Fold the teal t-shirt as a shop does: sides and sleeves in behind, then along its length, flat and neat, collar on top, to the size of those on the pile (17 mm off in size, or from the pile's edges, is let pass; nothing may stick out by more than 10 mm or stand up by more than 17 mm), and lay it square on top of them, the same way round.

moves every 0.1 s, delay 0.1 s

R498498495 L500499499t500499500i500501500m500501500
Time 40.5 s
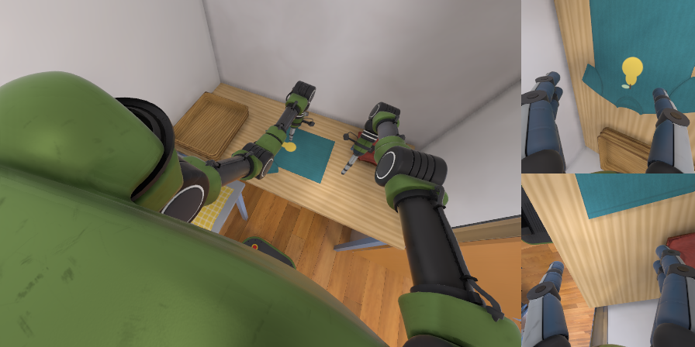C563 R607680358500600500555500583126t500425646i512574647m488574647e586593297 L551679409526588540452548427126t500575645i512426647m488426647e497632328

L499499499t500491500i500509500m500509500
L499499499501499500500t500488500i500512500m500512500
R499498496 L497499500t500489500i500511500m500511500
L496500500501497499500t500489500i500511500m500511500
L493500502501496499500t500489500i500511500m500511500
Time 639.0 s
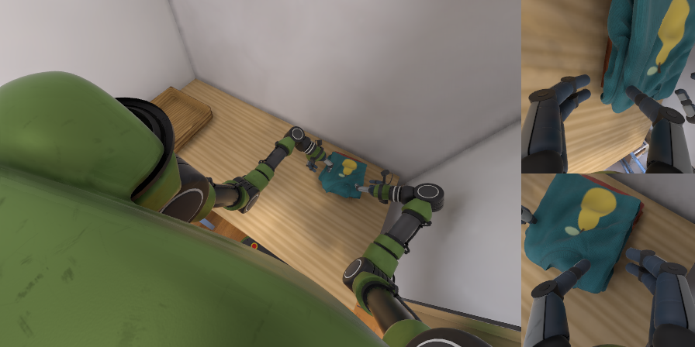C563 R620686329496581558600501506050t500466645i512533647m488533646e578651238 L577694354546587481576450457050t500534646i512467647m488467647e484650304

R503502496494513518500 L498499496
R502502497492513518500 L498500496
R501502498491512517500 L498500496
R500502498491512517500 L498500496
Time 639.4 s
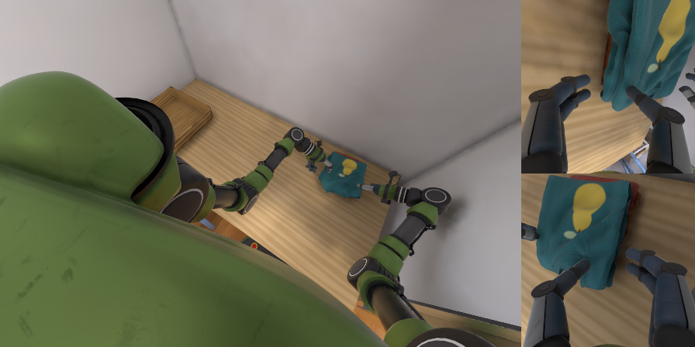C563 R622687327487583553597522489050t500466645i512533647m488533646e581650238 L576694353546587481576450457050t500534646i512467647m488467647e484650303

R500503498491512517500 L498499496
R500503497491513516500 L498499496
R500503498492512515500 L499499496
R498504498492511514500 L499499496
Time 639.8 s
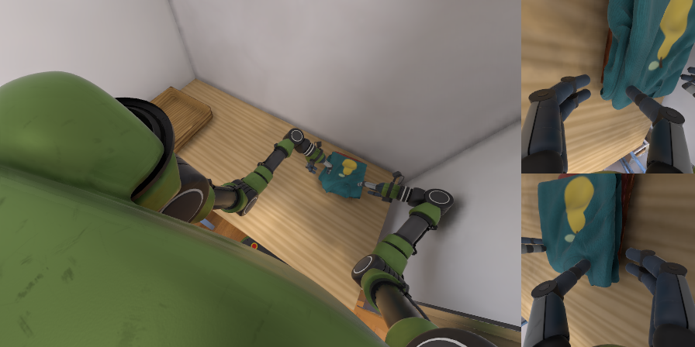C563 R622688327476585547588539472050t500466645i512533647m488533646e584648240 L576694352546587481576450457050t500534646i512467647m488467647e483651302

R497506500493508512500 L499499496
R498508500493505510500 L500500497
R499507501494502507500 L501500497
R500505500495500505500 L502500497
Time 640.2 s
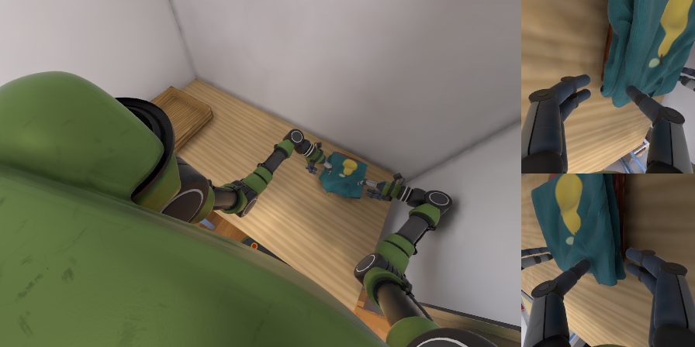C563 R621690327468585542577549459050t500466645i512533647m488533646e587647241 L577694351546586481575450457050t500534646i512467647m488467647e484651301

R500504500496499503500
L501500498
R501501500499499500500
hold
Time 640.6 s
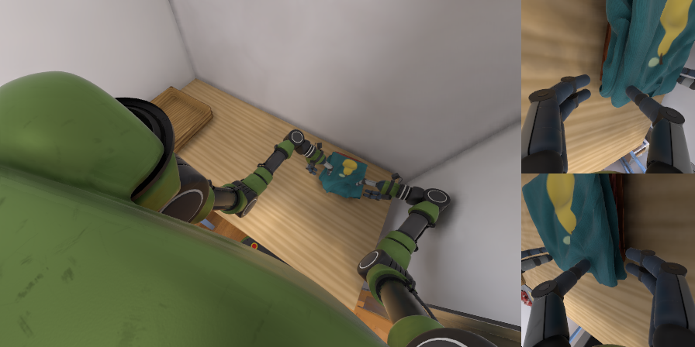C563 R621692327464586537575550457050t500466645i512533647m488533646e588646243 L577695350546587481575450457050t500534646i512467647m488467647e483651301

hold
hold
R500499499 L501500499
R498499499 L502500498
R496499500 L504499496
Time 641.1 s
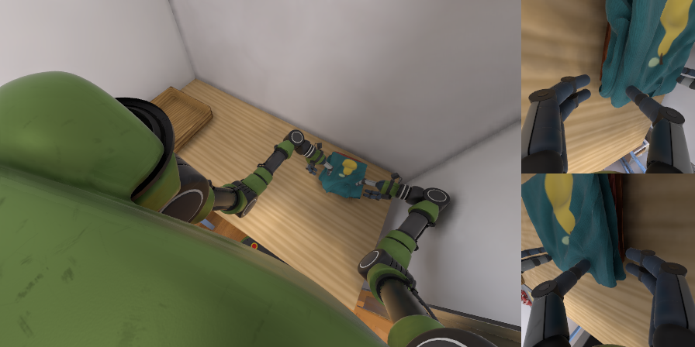C563 R620692327464586536575550457050t500466645i512533647m488533646e588646243 L577695350546587481576450457050t500534646i512467647m488467647e483651301

R493499501 L506499495
R490499502 L507499494501500499500
R489500503 L507499495
R489500503 L507499495
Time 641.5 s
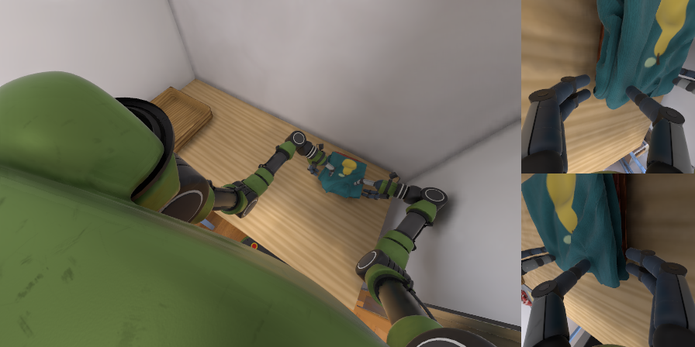C563 R618692328464586537575550457050t500466645i512533647m488533646e587646243 L578695349547587481575450457050t500534646i512467647m488467647e483651301

R489500503 L507498495
R489499503 L507498495
R490499503 L507497495
R490499504 L507497495
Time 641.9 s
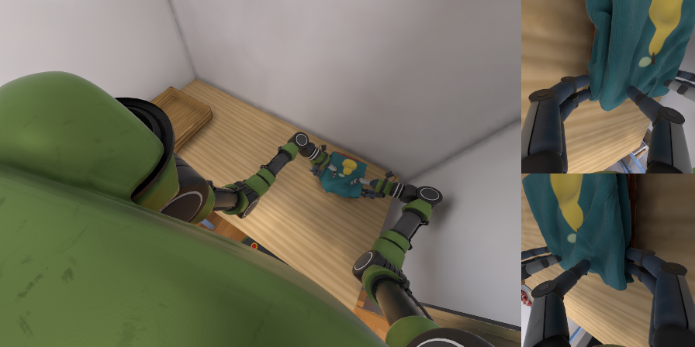C563 R614693329464586536575550457050t500466645i512533647m488533646e584647242 L582694347547586482575450457050t500534646i512467647m488467647e484651300

R491499504 L506497495
R492499503 L505497496
hold
hold
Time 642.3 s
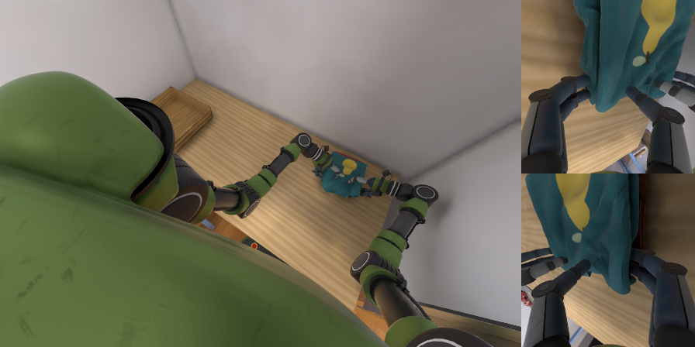C563 R612692330464586537575550457050t500466645i512533647m488533646e583648242 L584694346547586482575450457050t500534646i512467647m488467647e485651300

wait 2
L498499500
R501500498 L497499501
R505500496500500499500 L493500504
R509500495499500498500 L489500507
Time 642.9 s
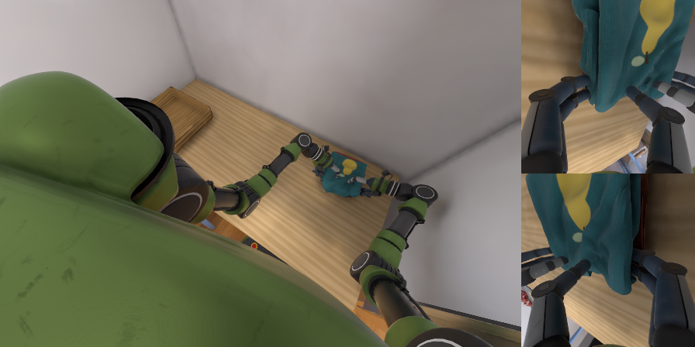C563 R612693330464586537575550457050t500466645i512533647m488533646e583648242 L583693346547586482575450457050t500534646i512467647m488467647e485651300

R511499496499501497500 L487501509
R512499498499501497500 L489501511
R512499503500501497500 L494501513501499499500
R512500508 L499500515502499499500
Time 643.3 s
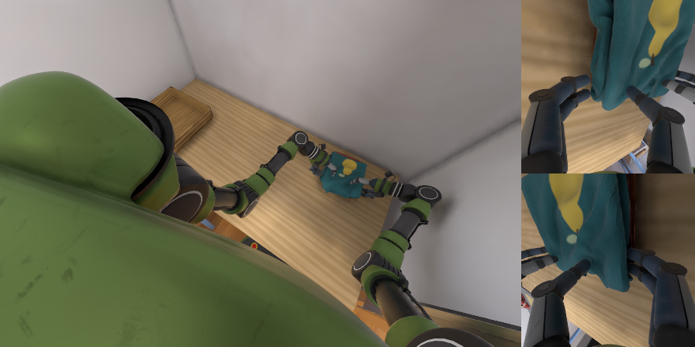C563 R615693329466587536576548456050t500466645i512533647m488533646e584647242 L580694349547586482575450457050t500534646i512467647m488467647e484651301

R510499512501501498500 L504500515503499499500
R508500514 L506500514503498499500
R506499515501501498500 L508500512503498498500
R504500514 L509499510
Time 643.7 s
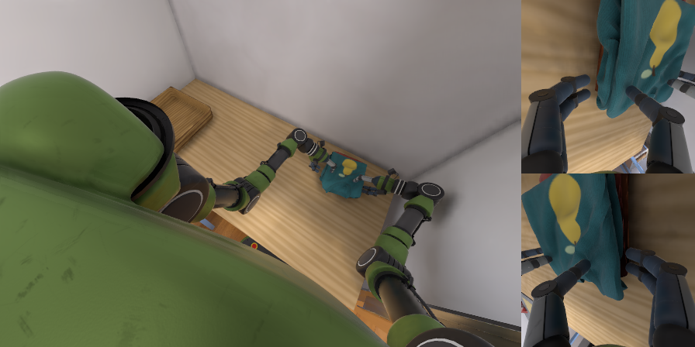C563 R620693333468588537577546456050t500466645i512533647m488533646e587645245 L581694354548586484575450457050t500534646i512467647m488467647e485649304

R502499511 L507499507502499499500
R501499507 L505499504
R499499504
R498499503501500500500 L503499499
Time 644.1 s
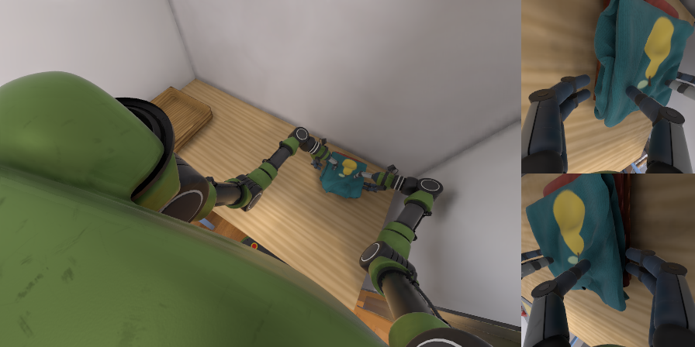C563 R621693337469588537577546456050t500466645i512533647m488533646e589643248 L584694357550586487575450457050t500534646i512467647m488467647e487648306

R495500503 L504499498
R494500504501500501500 L506499497
R493499504501500501500 L507499496
R493499504501500502500 L507498496
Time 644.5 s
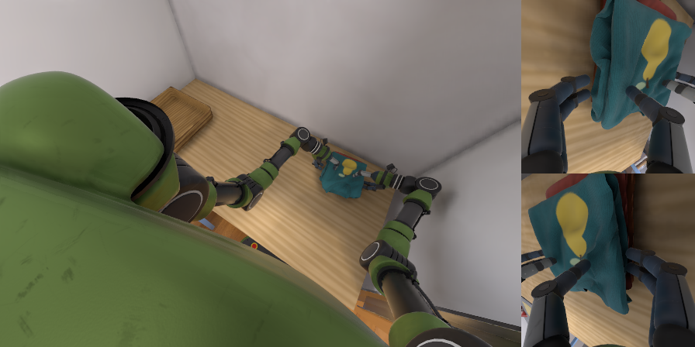C563 R620693338469587538577546456050t500466645i512533647m488533646e589643249 L585694357550586488575450457050t500534646i512467647m488467647e488648306

R492499504 L507497496
R492499503 L506497496
R493499502501500501500 L505497496
R494499502m500496500 L504498496
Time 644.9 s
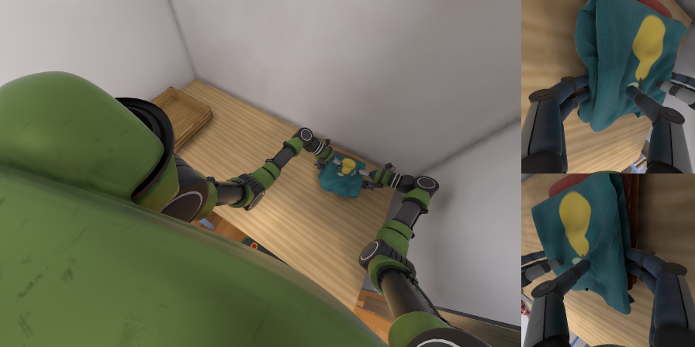C563 R618693340468587538576548456051t500466645i512533647m488536646e589643250 L588694356550586488575450457051t500534646i512467647m488465647e489647306

R495500501 Lm500504499
Rm500492500 Lm500507499
Rm500491500 Lm500509499
Rm500490500 Lm500510499
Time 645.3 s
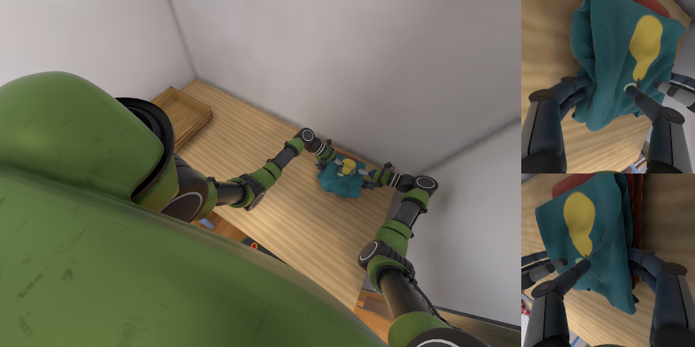C563 R617692340468586539576548457053t500466645i512533647m488539647e588643250 L589694356549586488575451457053t500534646i512467647m488461647e490647306

Rm500489500 Lm500511499
Rm500488500 Lm500511499
Rm500487499 Lm500512499
Rm500486499 Lm500512499
